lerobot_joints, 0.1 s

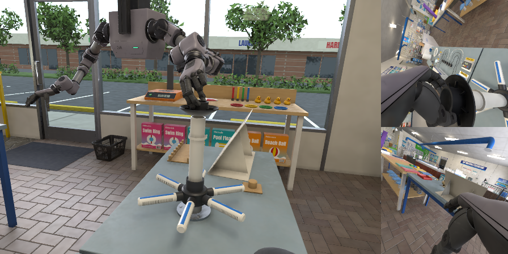R joints -51 58 106 -37 -39 133, 322 -525 213, 38 0 -93, 65 -71 26, 96, tips 15 -12 123, 26 105 124, 5 106 125, -16 106 122, -40 102 103. L joints 5 61 95 32 -62 2, 497 666 387, -1 48 -88, -100 -3 0, 51, tips 15 -11 125, 23 -77 126, 5 -75 125, -12 -43 56, -28 -40 50. Torso joints 601. Base. Camera 1174 1000 497, -86 -45 -25, -48 88 4
{"right_j1.pos": -51.4, "right_j2.pos": 57.8, "right_j3.pos": 106.0, "right_j4.pos": -37.4, "right_j5.pos": -38.8, "right_j6.pos": 133.5, "right_grip.pos": 100, "right_thumb_x.pos": 15.0, "right_thumb_y.pos": -12.1, "right_thumb_z.pos": 123.1, "right_index_x.pos": 25.9, "right_index_y.pos": 105.4, "right_index_z.pos": 124.4, "right_middle_x.pos": 5.0, "right_middle_y.pos": 106.3, "right_middle_z.pos": 125.3, "right_ring_x.pos": -16.1, "right_ring_y.pos": 106.2, "right_ring_z.pos": 121.7, "right_little_x.pos": -39.7, "right_little_y.pos": 102.0, "right_little_z.pos": 103.2, "left_j1.pos": 4.9, "left_j2.pos": 61.2, "left_j3.pos": 94.5, "left_j4.pos": 31.9, "left_j5.pos": -61.6, "left_j6.pos": 1.7, "left_grip.pos": 53, "left_thumb_x.pos": 15.0, "left_thumb_y.pos": -10.5, "left_thumb_z.pos": 124.6, "left_index_x.pos": 23.2, "left_index_y.pos": -77.0, "left_index_z.pos": 125.5, "left_middle_x.pos": 5.0, "left_middle_y.pos": -75.2, "left_middle_z.pos": 125.2, "left_ring_x.pos": -11.7, "left_ring_y.pos": -42.6, "left_ring_z.pos": 55.9, "left_little_x.pos": -27.8, "left_little_y.pos": -40.2, "left_little_z.pos": 50.4, "t1.pos": 601.5, "forward.pos": 0.0, "left.pos": 0.0, "turn_left.pos": 0.0}

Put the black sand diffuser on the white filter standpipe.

{"right_j1.pos": -51.4, "right_j2.pos": 57.7, "right_j3.pos": 106.0, "right_j4.pos": -37.4, "right_j5.pos": -38.8, "right_j6.pos": 133.4, "right_grip.pos": 100, "right_thumb_x.pos": 15.0, "right_thumb_y.pos": -12.0, "right_thumb_z.pos": 123.1, "right_index_x.pos": 25.9, "right_index_y.pos": 105.4, "right_index_z.pos": 124.4, "right_middle_x.pos": 5.0, "right_middle_y.pos": 106.3, "right_middle_z.pos": 125.3, "right_ring_x.pos": -16.1, "right_ring_y.pos": 106.2, "right_ring_z.pos": 121.8, "right_little_x.pos": -39.7, "right_little_y.pos": 102.0, "right_little_z.pos": 103.2, "left_j1.pos": 5.8, "left_j2.pos": 60.2, "left_j3.pos": 93.3, "left_j4.pos": 32.5, "left_j5.pos": -61.5, "left_j6.pos": 0.6, "left_grip.pos": 37, "left_thumb_x.pos": 18.3, "left_thumb_y.pos": -44.5, "left_thumb_z.pos": 117.5, "left_index_x.pos": 22.2, "left_index_y.pos": -59.7, "left_index_z.pos": 122.4, "left_middle_x.pos": 5.0, "left_middle_y.pos": -59.0, "left_middle_z.pos": 120.4, "left_ring_x.pos": -11.6, "left_ring_y.pos": -42.7, "left_ring_z.pos": 55.9, "left_little_x.pos": -27.3, "left_little_y.pos": -39.4, "left_little_z.pos": 50.9, "t1.pos": 601.5, "forward.pos": 0.1, "left.pos": 0.0, "turn_left.pos": 0.0}
